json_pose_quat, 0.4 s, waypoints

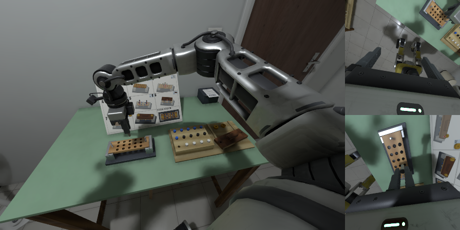R 485 -54 137, -1 -1 -100, 94 -35 0, 13. L 304 157 407, 0 0 -100, 0 -100 0, 110. Base. Head -31 39. Camera 114 -43 471, 67 -40 -63, -52 -86 0
{"right": {"position": [0.485, -0.054, 0.137], "rotation": [0.001, 0.820, 0.572, -0.004], "gripper": 0.013}, "left": {"position": [0.304, 0.157, 0.407], "rotation": [0.001, -1.000, -0.001, -0.001], "gripper": 0.110}, "base": [0.000, 0.000, 0.000], "head": [-0.541, 0.681]}

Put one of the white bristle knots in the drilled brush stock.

{"right": {"position": [0.491, -0.049, 0.111], "rotation": [0.002, 0.820, 0.572, 0.000], "gripper": 0.000}, "left": {"position": [0.304, 0.156, 0.407]}}
